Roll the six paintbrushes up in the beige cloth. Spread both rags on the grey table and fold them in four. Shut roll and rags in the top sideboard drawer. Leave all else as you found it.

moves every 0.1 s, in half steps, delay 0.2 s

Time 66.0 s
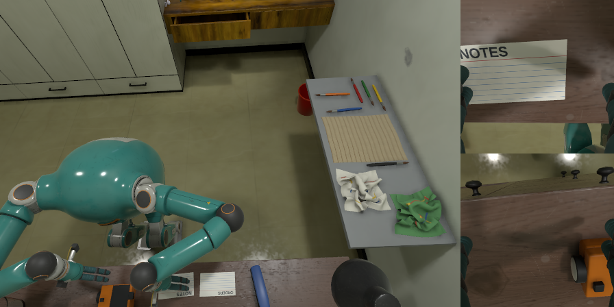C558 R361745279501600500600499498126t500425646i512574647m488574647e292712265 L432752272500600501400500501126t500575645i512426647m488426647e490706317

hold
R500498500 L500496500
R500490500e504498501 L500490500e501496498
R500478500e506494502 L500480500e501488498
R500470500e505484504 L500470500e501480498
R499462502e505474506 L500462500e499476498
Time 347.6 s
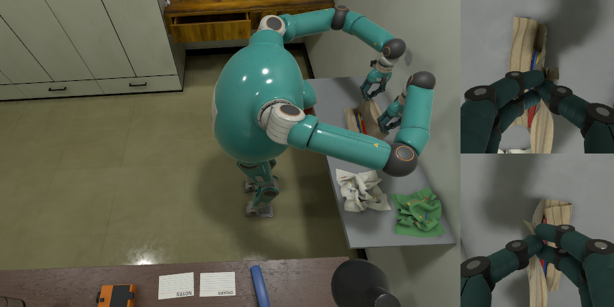C558 R645709406500600500400500498000t500496642i512506645m488505645e609660340 L642716454500600500600500502000t500509645i512498645m488497647e610665522

R488492502 L488492500
R490492502 L488492500
R494494500
hold
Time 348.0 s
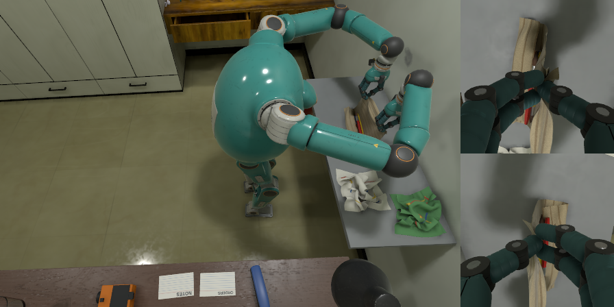C558 R642708406500600500400500498000t500496642i512506645m488505645e608659340 L640714454500600500600500502000t500509645i512498645m488497647e610665523

hold
hold
hold
hold
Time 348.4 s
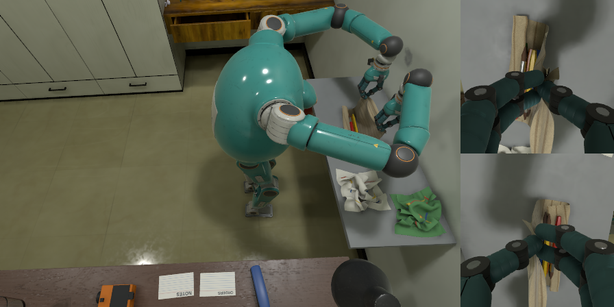C558 R641707406500600500400500498000t500496642i512506645m488505645e608659339 L639714454500600500600500502000t500509645i512498645m488497647e610664523

hold
R492502500 L494502502
R486502500 L488502502
R484502500 L486502500
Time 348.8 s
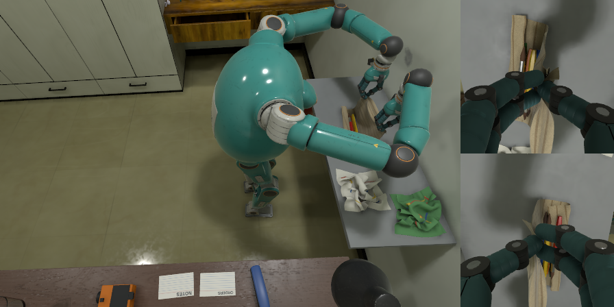C558 R641707406500600500400500498000t500496642i512506645m488505645e608659339 L639714454500600500600500502000t500509645i512498645m488497647e610664523

R484504500 L486502500
R482504500 L486502502
R482504500 L484502502500502500500
R482504500 L484504500
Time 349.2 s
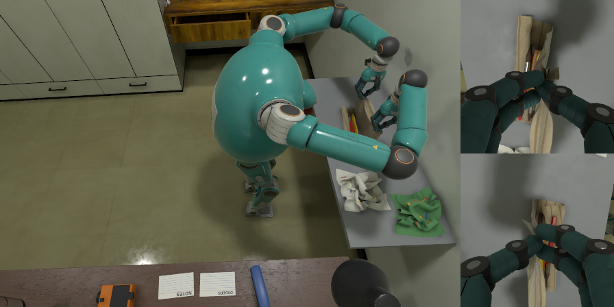C558 R637708406500600500400500498000t500496642i512506645m488505645e607659338 L636714454500600500600500502000t500509645i512498645m488497647e610665524

R482504500 L484504500
R482504500 L484504500
R480506500 L484504500
R480506500 L484506500
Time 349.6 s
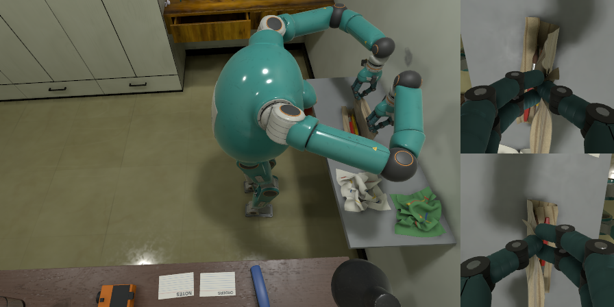C558 R634708406500600500400500498000t500496642i512506645m488505645e607659337 L632715454500600500600500501000t500509645i512498645m488497647e609665525

R482506500498500500500 L484506502
R482508500 L484506502
R480510500 L484508500
R480510500 L484508500502500502500
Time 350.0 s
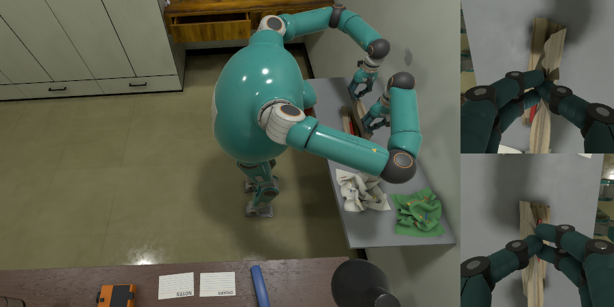C558 R629710406500600499400500498000t500496642i512506645m488505645e606660335 L629716454500600500600500501000t500509645i512498645m488497647e609666526

R482510500 L484508500
R482510500 L484510500500500500500
R482512500 L484512502
R482512502 L484512502
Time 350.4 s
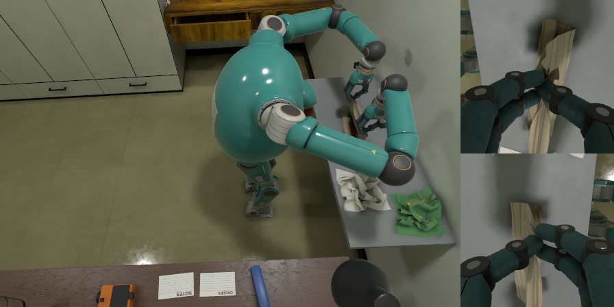C558 R625712406500600499400500498000t500496642i512506645m488505645e605661334 L625718454500600501600500501000t500509645i512498645m488497647e608667527

R482514500 L486512500
R482516500 L486512500
R484516500 L486514500
R484516500 L486514500
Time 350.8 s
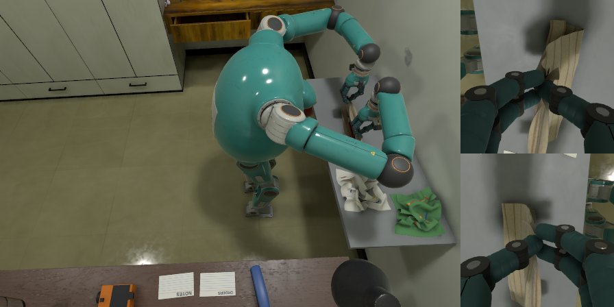C558 R621715406500600499400500498000t500496642i512506645m488505645e605663333 L622720454500600500600500501000t500509645i512498645m488497647e608669528

R484516500 L486514500
R484516500 L486514500
R484516500 L486514502
R484518500 L488514502
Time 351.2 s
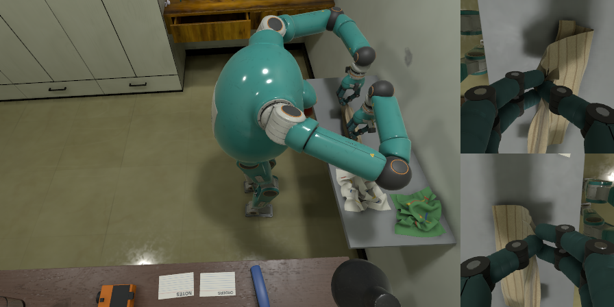C558 R618719406500600499400500498000t500496642i512506645m488505645e604665333 L619723454500600500600500501000t500509645i512498645m488497647e607670528

R486518500 L490514500
R488518500 L490516500
R488518500 L490516500
R488520500 L490516500
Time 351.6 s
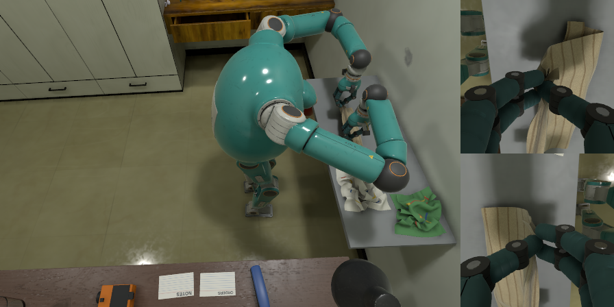C558 R614722406500600499400500498000t500496642i512506645m488505645e604667332 L616727455500600500600500501000t500509645i512498645m488497647e607672529

R490520500 L492516500
R492520500 L494516500
R494520500 L494516500
R494520500 L494518502
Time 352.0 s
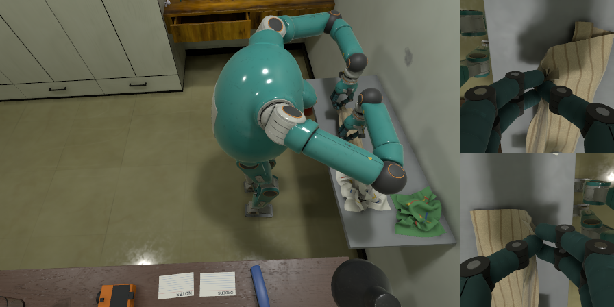C558 R612727406500600499400500498000t500496642i512506645m488505645e603669332 L614730455500600500600500501000t500509645i512498645m488497647e606675529

R494520500 L496518502
R494520500 L496516500
R496520500 L496516500
R496520500 L498516500
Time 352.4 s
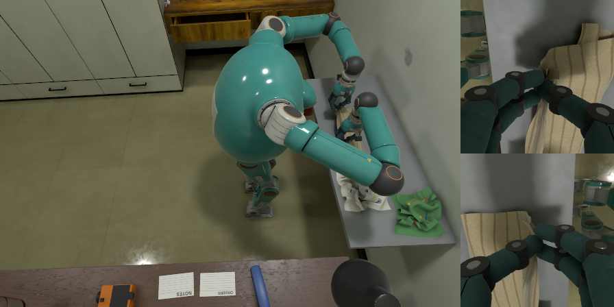C558 R611731406500600499400500498000t500496642i512506645m488505645e603672332 L613734455500600500600500501000t500509645i512498645m488497647e606677529

R496520500 L498516500
R498518500 L498516500
R498518500 L498518500
R498518500 L500516500
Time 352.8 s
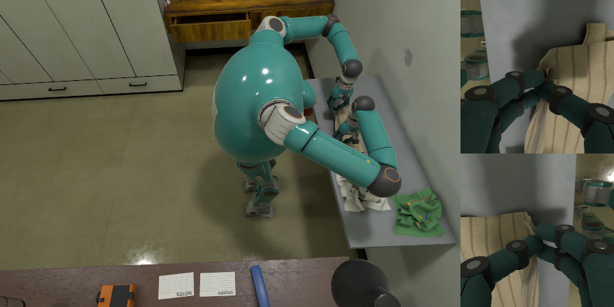C558 R610736406500600499400500498000t500496642i512506645m488505645e602675332 L612738455500600500600500501000t500509645i512498645m488497647e605679529

R500518500 L500516500
R500516500 L500516500
R500516502 L502516502
R502516502 L502514502
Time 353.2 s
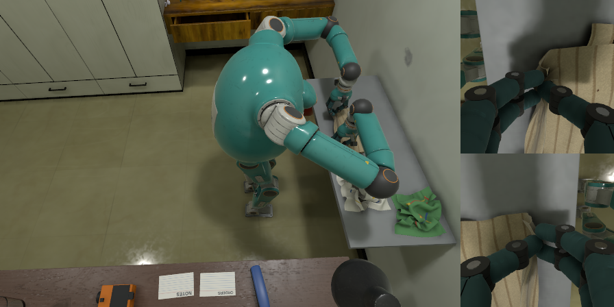C558 R610740406500600499400500498000t500496642i512506645m488505645e602677332 L612741455500600500600500501000t500509645i512498645m488497647e605681529

R504516500 L502514502
L502510500
hold
hold
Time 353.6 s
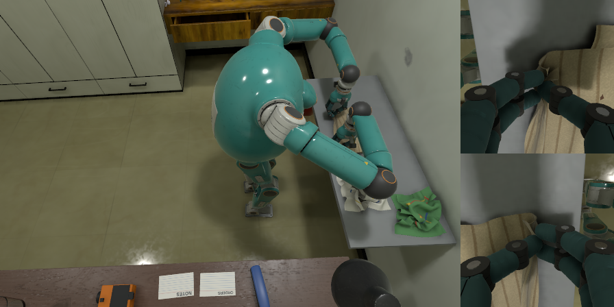C558 R610743406500600499400500498000t500496642i512506645m488505645e602679332 L613744455500600500600500501000t500509645i512498645m488497647e604683530

hold
R500500500
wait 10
R500502502 L500502502
R502504504 L502504504
R502506504 L502506506500498500500
R500506504 L500506506
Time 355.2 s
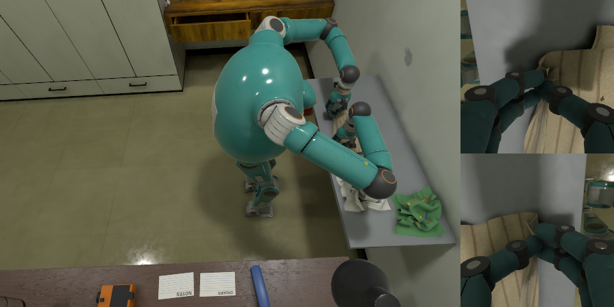C558 R610743406500600499400500498000t500496642i512506645m488505645e602680332 L613745455500600500600500501000t500509645i512498645m488497647e604683530

R500506504502500500500 L500506506
R502506504 L502506506
R502506504 L502506506
R500506504 L502504506
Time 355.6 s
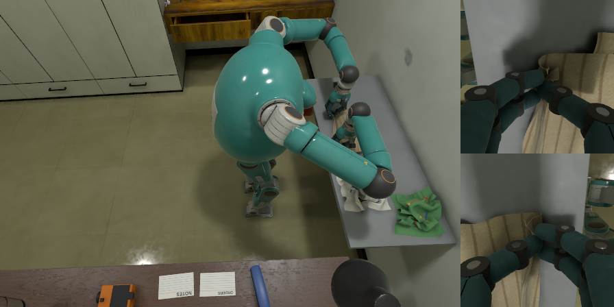C558 R610745407500600500400500498000t500496642i512506645m488505645e602681333 L613746457500600500600500502000t500509645i512498645m488497647e603684531

R500504502 L500502504
hold
hold
hold
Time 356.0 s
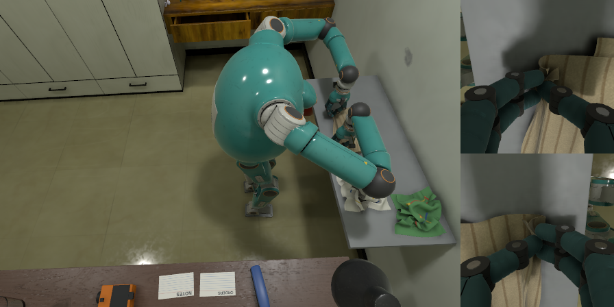C558 R611745408500600500400500498000t500496642i512506645m488505645e602681334 L613747457500600500600500502000t500509645i512498645m488497647e603684532

R498500500t500510494i500489495m500490495 L498500500t500483491i500510495m500515492
R494498500t500501499i500498498m500499498 L494500500t500493496i500500498m500503496
R492498500t500490503i500507501m500508501 L492498500t500505500i500489501m500491499
R492498500t500486504i500511502m500512502 L490498500498500500500t500510501i500485502m500486500
R492498500t500485504i500511502m500512502 L490498500t500512502i500485502m500485501
R492498500500502500500t500492501i500506501m500507501 L490498500t500507501i500492501m500492501
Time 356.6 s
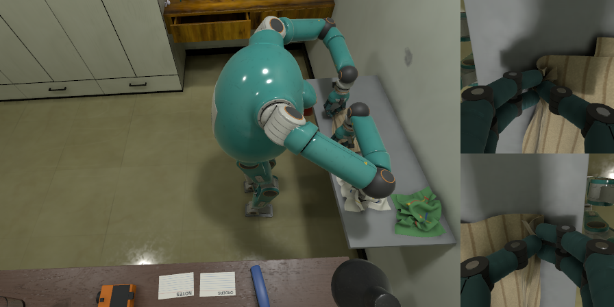C558 R610745408500600500400500498000t500494642i512508645m488507645e602681334 L612747457500600500600500502000t500508644i512495645m488495646e603684532

R492498500t500498500m500502500 L490498500t500502500i500498500
R492498500 L490498500
R492498500 L490498500
R494496500 L490496500
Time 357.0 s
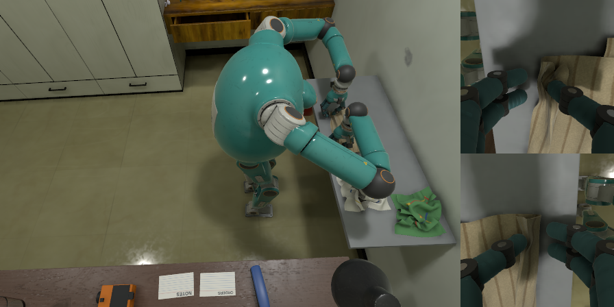C558 R608745408500600500400500499019t500481645i512517646m488518646e602682333 L610746457500600499600500502020t500519646i512482647m488482647e602684533

R496494500 L492494500
R496492500 L496492500
R498490500 L498492500
R500488500 L498490500
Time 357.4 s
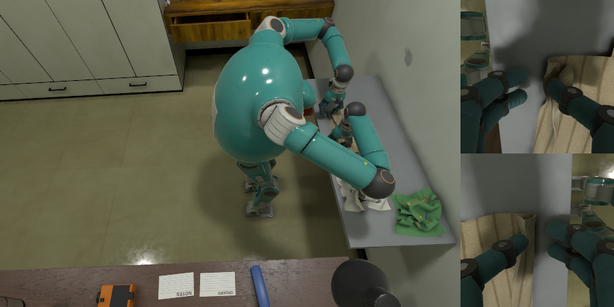C558 R606744408500600500400500499018t500482645i512517646m488517646e602681333 L608745457500600499600500502019t500519645i512483647m488482647e602684533

R500488500 L498488500
R500490500 L500488500
R500490500 L500490500
R500490500 L498490500
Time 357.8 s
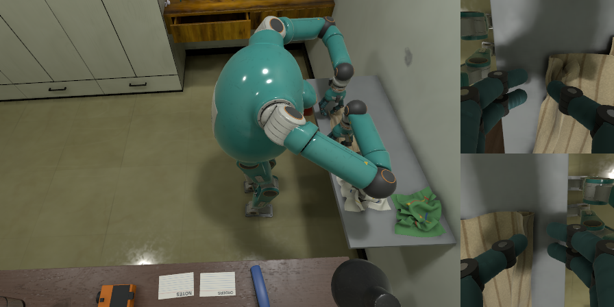C558 R606742408500600500400500499018t500482645i512517646m488517646e602680333 L607743457500600499600500502019t500519645i512483647m488482647e602683533

R500490500 L498490500
R500492500 L500492500
R500492500 L500492500
R500492500 L500492500
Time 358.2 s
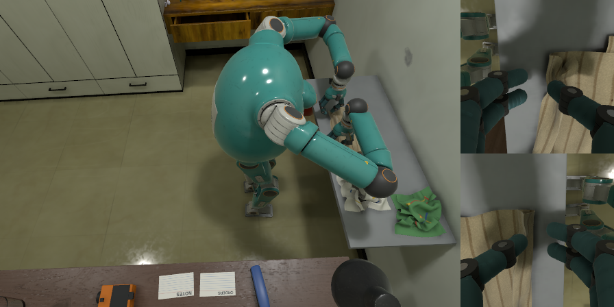C558 R606739408500600500400500499018t500482645i512517646m488517646e602679333 L607741457500600499600500502019t500519645i512483647m488482647e603682533

hold
hold
hold
R504496498502500500500t500491500i500509500m500509500 L504496500t500508500i500492500m500492500
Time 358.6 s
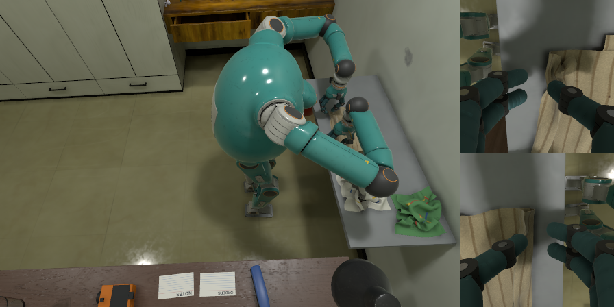C558 R606738408500600500400500499018t500482645i512517646m488517646e603678333 L607739457500600499600500502019t500519645i512483647m488482647e603681533

R510490494504500500500t500483500i500517500m500517500 L506490500t500517500i500483500m500483500
R512488492506500500500t500476500i500524500m500524500 L508488500t500524500i500476500m500476500
R510488490506500502500t500474500i500527500m500527500 L510488500t500523500i500476500m500477500
R512488490506498502500t500473500i500528500m500528500 L510488500
R512488490506500500500t500473500i500527500m500524500 L510486500
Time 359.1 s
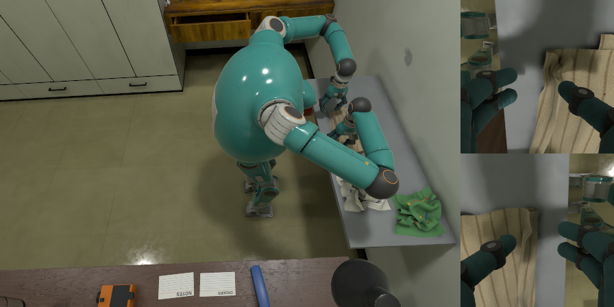C558 R608736407500600503400500499048t500466646i512532647m488532647e601677331 L608738457500600499600500502048t500534646i512468647m488468647e603680533

R512488490508500500500t500482499m500518499 L510488500
R514488490508500500500t500490499i500510499 L512488500502500500500
R514490488508500500500 L512488500
R514490488508500500500m500502500 L512488500
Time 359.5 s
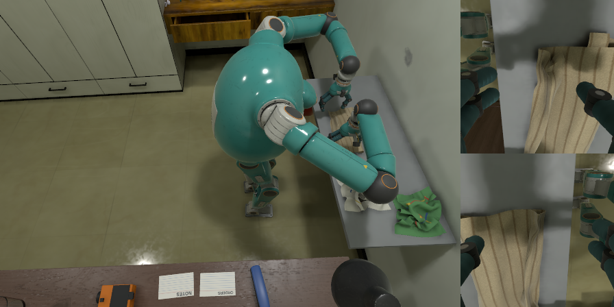C558 R610734405499600508400499498111t500435646i512564647m488562647e599675326 L611735457500600499600500502078t500548646i512453647m488453647e604678533

R514492488510500500500 L512490500
R514494486510500500500 L514490500
R516496484510500500500 L514492498
R516498482512500500500e476488474 L514494498500502498500
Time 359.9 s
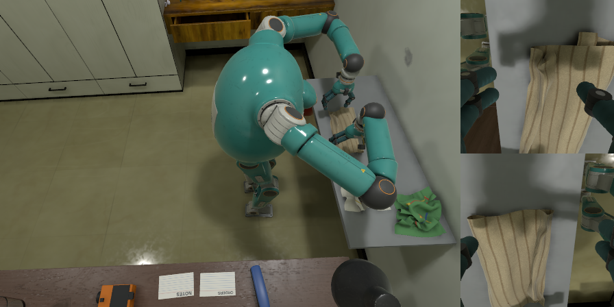C558 R613731403499599515400499498119t500431645i512567647m488567646e595673322 L613733458500600500600500502079t500549646i512452647m488453647e604676532

R514500482512500500500 L514494498
R516500482512500500500 L514494498
R516500482514500500500 L516496498
R516502480514500500500 L516498498
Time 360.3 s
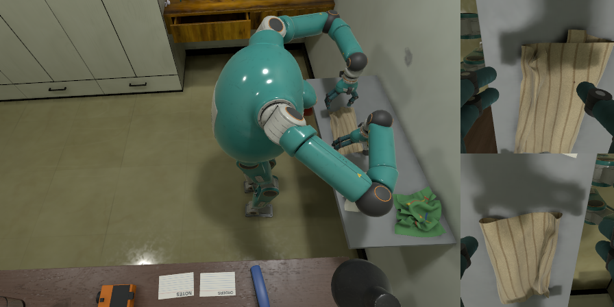C558 R617731399499597523400499498119t500431645i512567647m488567646e590672316 L616731457500600500600500501079t500549646i512452647m488453647e605676531

R516504480512500500500 L514496498500502500500
R514502482512500500500 L514496498
R514502482512500500500 L514496498
R514502484512500500500 L514496498
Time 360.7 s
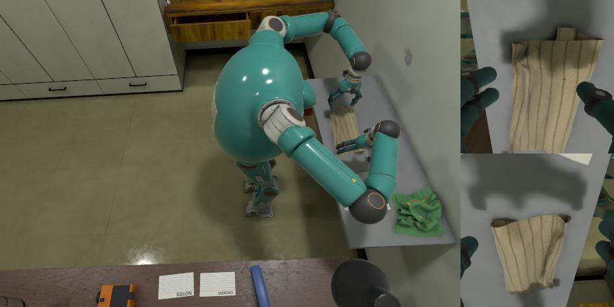C558 R621731395499595532400499498119t500431645i512567647m488567646e584671311 L620730457500600500600500500079t500549646i512452647m488453647e606675531

R516502484512502500500 L514496500500502500500
R516502484510500500500 L514496500
R514502482510500500500 L512496498
R512500484510500500500 L512498498
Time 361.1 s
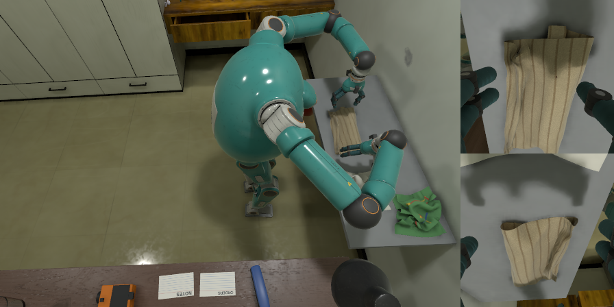C558 R624731392499591541400499498119t500431645i512567647m488567646e580671308 L623729457500600500600500500079t500549646i512452647m488453647e606674530

R512502484510500500500 L512498498
R512502486510500500500 L512498498
R512502486510502500500 L510496500500502500500
R512500488508500498500 L510496500
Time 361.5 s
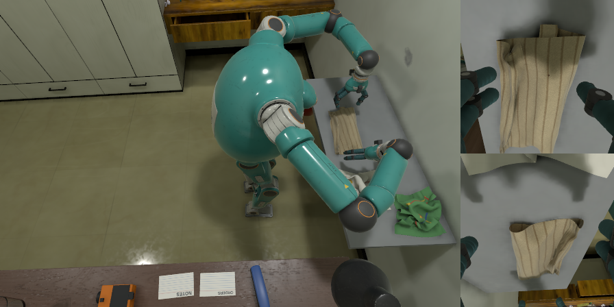C558 R627732388498588548400499498119t500431645i512567647m488567646e577672306 L626729456500600500600500499079t500549646i512452647m488453647e607674529

R506500492
R502500498502500500500
R500500500
hold
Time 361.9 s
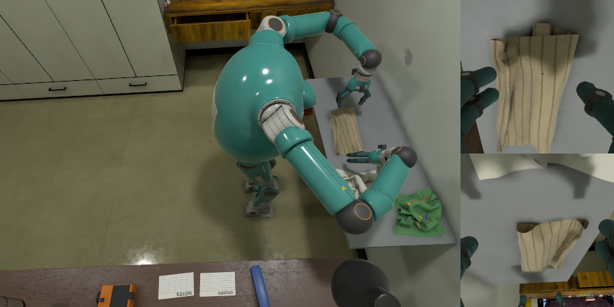C558 R629732386499585552400500498119t500431645i512567647m488567646e575673305 L628728456500600500600500498079t500549646i512452647m488453647e607673528

L500502498t500497500i500503500m500503500
L502504488t500494500m500504500
L504508476t500497500m500502500
L505510468t500494500i500504500m500504500
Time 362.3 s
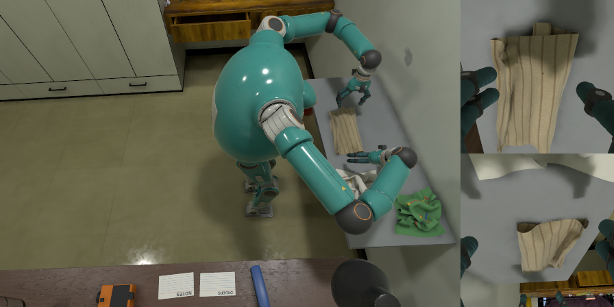C558 R629732386499585553400500498119t500431645i512567647m488567646e574673305 L628728456500600500600500498076t500547646i512453647m488454647e607673528

L505510464500502500500t500501500i500501500m500500499
L507510462
L507510462m500498500
L507512462498500500500
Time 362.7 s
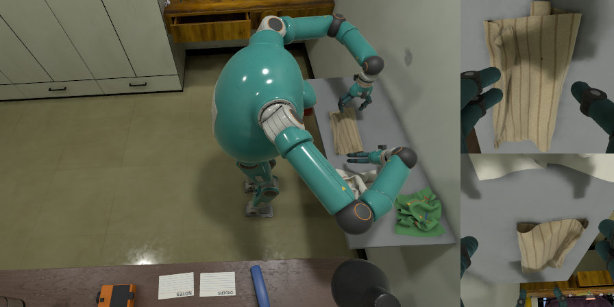C558 R629732386499585553400500498119t500431645i512567647m488567646e575673305 L629730449500600501600500498070t500543646i512456647m488457646e609675522

L505514462
L505516464
L505520468500502500500
L502524476
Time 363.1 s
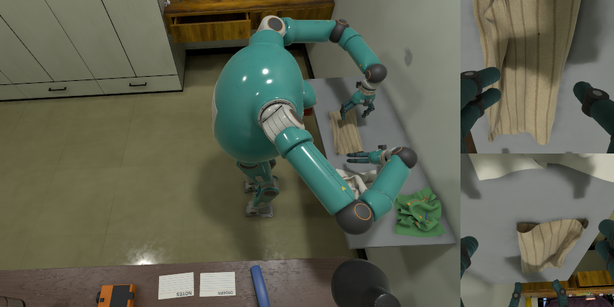C558 R629732386499585553400500498119t500431645i512567647m488567646e575673305 L630733440500600500600500497072t500545646i512456647m488455647e611676514

L500526480
L500528486
L500528490
L500518494
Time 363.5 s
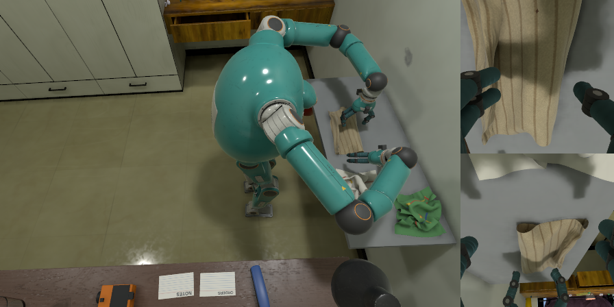C558 R629732386499585553400500498119t500431645i512567647m488567646e575673305 L630739435500600500600500496072t500545646i512456647m488455647e612679509

hold
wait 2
L500502500
L500506500
L500508500
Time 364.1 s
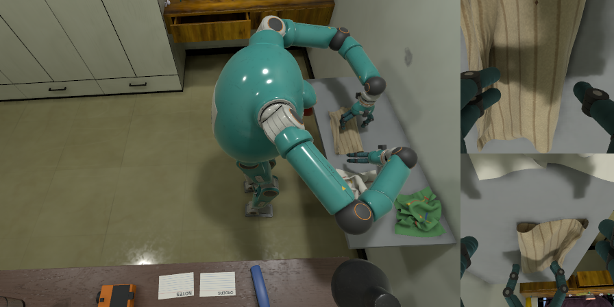C558 R629732386499585553400500498119t500431645i512567647m488567646e575673305 L630742434500600500600500496072t500545646i512456647m488455647e612681507

L500510500
L500512500500500502500
L500512500
L500510500
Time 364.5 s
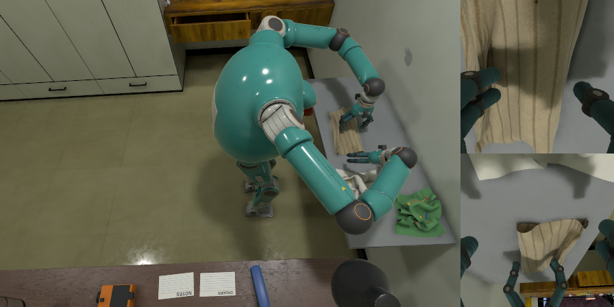C558 R629732386499585553400500498119t500431645i512567647m488567646e574673305 L630744434500600500600500496072t500545646i512456647m488455647e612682507

L500510500
L500512500
L500512500
L500510500
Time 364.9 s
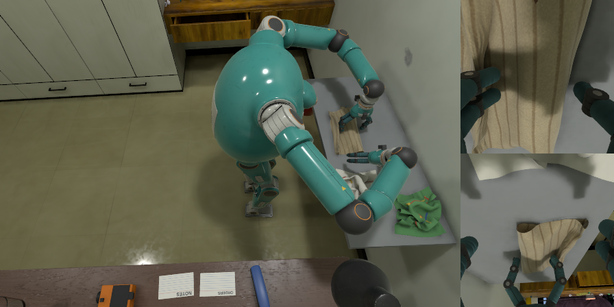C558 R629732386499585553400500498119t500431645i512567647m488567646e574673305 L630746434499600500600501496072t500545646i512456647m488455647e611683507

L500510500
L500508500
L500504500
L500502500
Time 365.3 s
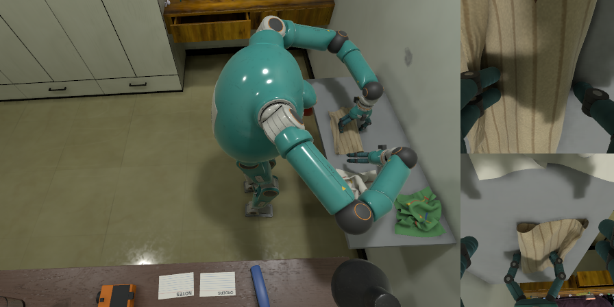C558 R629732386499585553400500498119t500431645i512567647m488567646e575673305 L630748434499600500600501496072t500545646i512456647m488455647e611684507

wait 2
Lt500495500i500505500m500505500
Lt500488500i500512500m500512500
L500500500500498502500t500488500m500512500
Lt500488500i500512500m500512500
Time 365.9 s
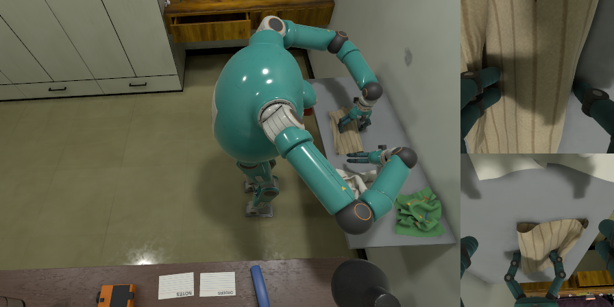C558 R629732386499585553400500498119t500431645i512567647m488567646e574673305 L630749434499600500600501496071t500544646i512457647m488456647e611685507

L500500500500500500500t500488500i500512500m500512500
Lt500500499i500513500m500504500
Li500513499m500497499
Lt500494499i500503499m500503499
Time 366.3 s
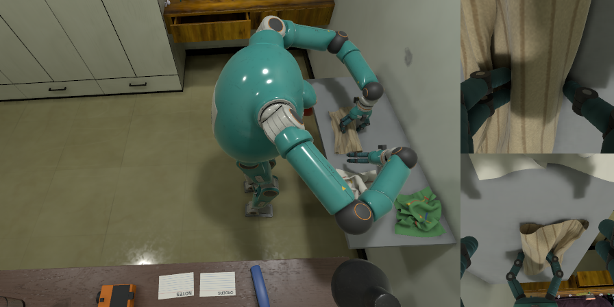C558 R629732386499585553400500498119t500431645i512567647m488567646e574673305 L630749434499600500600501497045t500532646i512469647m488469647e611685507

Lt500488498i500503498m500507499
Lt500485498i500503498m500510499
Li500506498
Lt500493499i500505499m500504500
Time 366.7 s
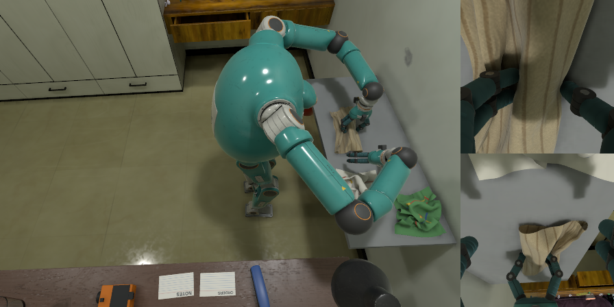C558 R629732386499585553400500498119t500431645i512567647m488567646e574673305 L630749434499600500600501497040t500530645i512474647m488472646e611685507

Li500504499
hold
hold
hold
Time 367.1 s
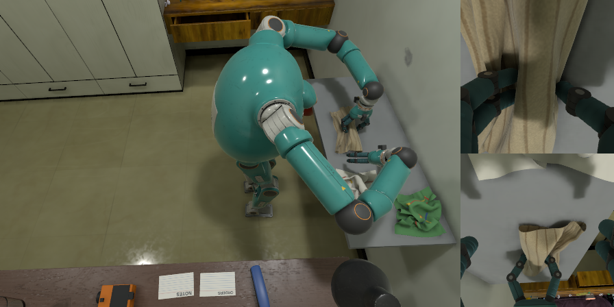C558 R629732386499585553400500498119t500431645i512567647m488567646e575673305 L631748434499600500600501497035t500526645i512474647m488475646e611684507

hold
hold
hold
hold
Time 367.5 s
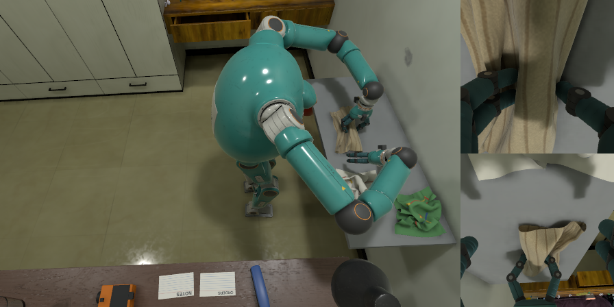C558 R629732386499585553400500498119t500431645i512567647m488567646e575673305 L631748434499600500600501497035t500526645i512474647m488474646e611684507

hold
hold
hold
hold
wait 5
